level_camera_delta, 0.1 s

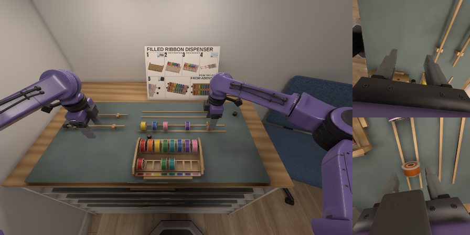R 163 515 438, 0 100 0, 0 0 100, 57. L -322 447 339, 0 100 0, 0 0 100, 57. Base. Camera 592, 0 75 66, 100 0 0

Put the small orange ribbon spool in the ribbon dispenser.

R500528500500500500500 L500500500 B500500500
